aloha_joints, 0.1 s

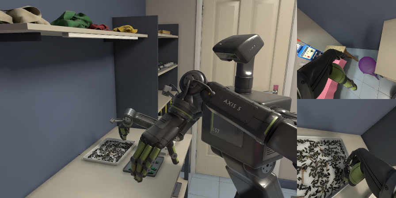R joints -9 39 46 93 4 -91 53, 248 -703 56, 0 0 -100, -7 -100 0, 4, tips 18 33 106, 19 60 108, 7 43 74, -10 40 66, -21 39 59. L joints 102 40 -73 110 72 -96 66, 489 133 362, 0 0 -100, -100 0 0, 96, tips 15 12 123, 21 -106 124, 4 -106 125, -13 -107 122, -28 -104 102. Torso joints 459. Base. Camera 748 575 662, -46 -85 -24, -88 48 -1
[1.774, 0.696, -1.276, 1.912, 1.254, -1.682, 1.148, 1.00, 0.015, 0.012, 0.123, 0.021, -0.106, 0.124, 0.004, -0.106, 0.125, -0.013, -0.107, 0.122, -0.028, -0.104, 0.102, -0.153, 0.677, 0.796, 1.616, 0.078, -1.584, 0.927, 0.04, 0.018, 0.033, 0.106, 0.019, 0.060, 0.108, 0.007, 0.043, 0.074, -0.010, 0.040, 0.066, -0.021, 0.039, 0.059, 0.459, 0.000, 0.000, 0.000]

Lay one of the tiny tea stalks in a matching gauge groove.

[1.774, 0.697, -1.275, 1.913, 1.255, -1.682, 1.149, 1.00, 0.015, 0.012, 0.123, 0.021, -0.106, 0.124, 0.004, -0.106, 0.125, -0.013, -0.107, 0.122, -0.028, -0.104, 0.102, 0.076, 0.754, 0.603, 1.372, -0.015, -1.587, 1.090, 0.04, 0.018, 0.033, 0.106, 0.018, 0.060, 0.107, 0.007, 0.043, 0.074, -0.010, 0.040, 0.066, -0.021, 0.039, 0.059, 0.459, 0.000, 0.000, 0.000]
